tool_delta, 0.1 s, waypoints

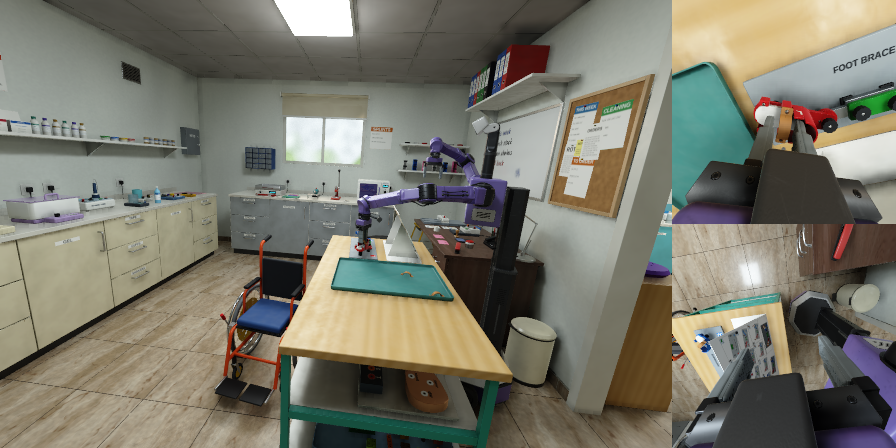R 652 63 1909, 0 100 0, 100 0 -7, 94. L 173 424 1521, 0 100 1, 57 0 82, 28. Base. Camera 523, 1 22 98, 100 -5 0

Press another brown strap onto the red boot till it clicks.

R500500501 L500500495500501500500 B500500500
